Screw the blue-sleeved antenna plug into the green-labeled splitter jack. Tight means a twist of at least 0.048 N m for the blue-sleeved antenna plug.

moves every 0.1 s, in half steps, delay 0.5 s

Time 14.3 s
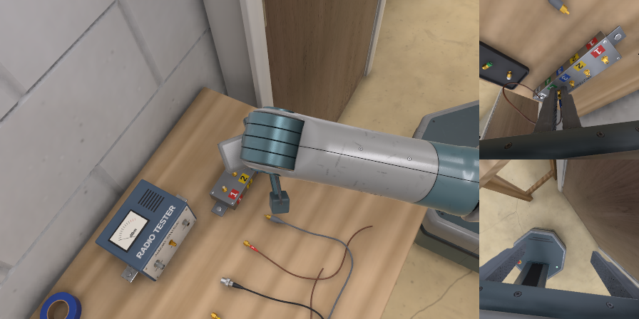C560 R560616417500600500476500597128e564484473 L485659346484585550405501469018e580605298

L499492502460464484500
L499492502482522497500
L500492500494580501500
L499492502501622503500
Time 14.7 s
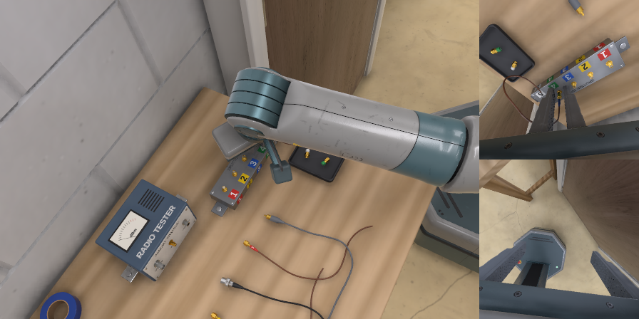C560 R560616417500600500477500597128e564484473 L485659347491595529415508448017e574600306

L501492503502644501500
L501492503502652501500e494480505
L502494504502656501500e493478503
L502494504503656502500
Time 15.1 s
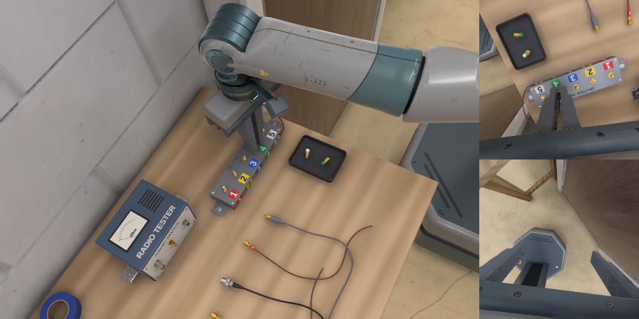C560 R560616417500600500476500597128e564484473 L485659348501600501429501429008e566592321

L504494505503656502500
L505494503502656501500
L505494503502658501500
L508494503500658500500
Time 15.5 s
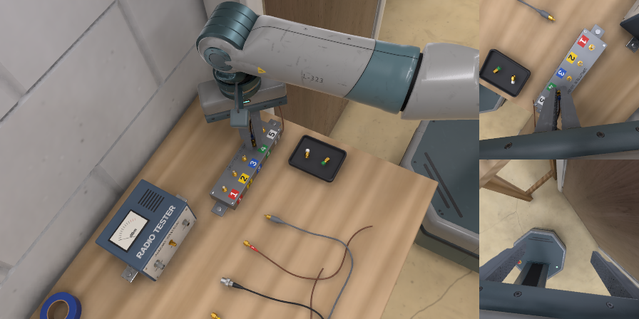C560 R560616417500600500477500597128e564484473 L484659347501600500400501492008e566590321

L508494503500656500500e495486507
L509494501500656500500e493484507
L507494500501656498500e496482509
L507494500501646498500
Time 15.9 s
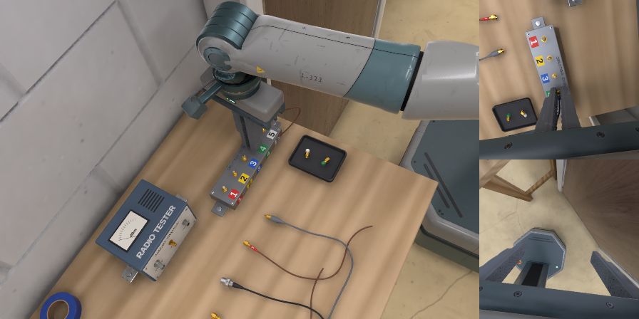C560 R560616417500600500477500597128e564484473 L484659348500600500428500570008e565588320

L507494497500604500500
L507494497
L507494497500524500500
hold
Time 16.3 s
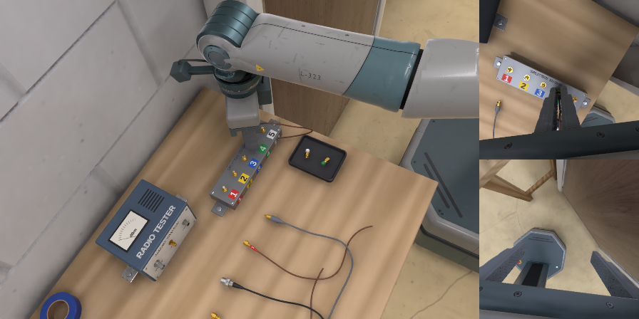C560 R560616417500600500477500597128e564484473 L484659348500600500506500600008e565587319

hold
hold
hold
L506496499500500500500
